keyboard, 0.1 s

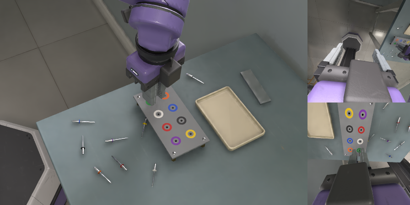R 0 588 449, -4 100 4, -73 0 -68, 14. L -114 342 765, 0 100 0, 47 0 -88, 94. Camera 1499, 0 81 59, 100 0 0

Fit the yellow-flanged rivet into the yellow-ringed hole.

R> a3 r3 s6 e6 z8
